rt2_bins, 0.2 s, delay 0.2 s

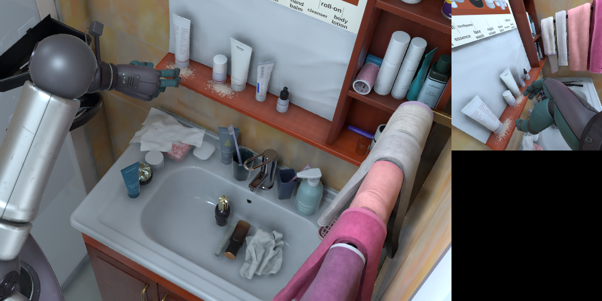R 584 321 539, 74 38 -55, 49 -87 7, 54, tips 15 12 124, 24 81 125, 6 81 125, -10 40 66, -22 39 59. Camera 113 -543 1542, 37 47 -80, 82 -57 4

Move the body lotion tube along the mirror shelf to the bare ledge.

0 137 140 121 132 124 118 110 128 128 128 128 128 128 128 128 128 128 128 128 128 128 128
